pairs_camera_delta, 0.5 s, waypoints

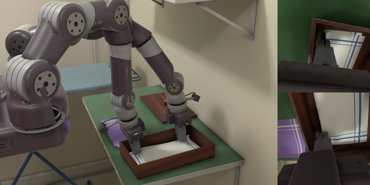R -9 202 1187, 19 82 54, 40 43 -81, 2. L 160 167 1257, 16 89 43, 39 34 -85, 2. Base. Camera 672, -3 -92 -39

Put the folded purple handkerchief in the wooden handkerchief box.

R: position x=+2 y=+1 z=-5 rotation rx=+0.0 ry=-0.2 rz=+0.2 grip=+14 | L: position x=+3 y=+2 z=-6 rotation rx=+0.0 ry=+0.0 rz=+0.1 grip=+14
